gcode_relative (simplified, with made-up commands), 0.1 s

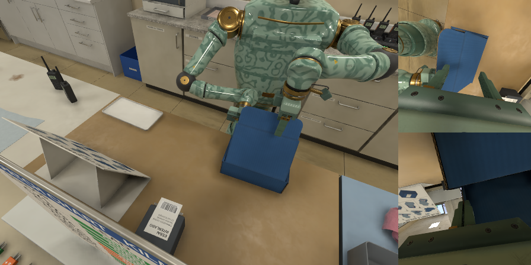R 452 -151 123, 95 -20 -24, 21 98 0, 2. L 514 -20 262, 0 0 -100, 98 -20 0, 69. Base. Camera 1043 -217 717, -69 -9 -72, -17 98 4

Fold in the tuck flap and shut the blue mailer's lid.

T1 G91 G1 X0.0 Y0.0 Z0.0 A0.0 B0.0 C0.0 S0.4
T2 G91 G1 X-4.6 Y1.3 Z-9.3 A0.1 B0.7 C0.0 S87.1
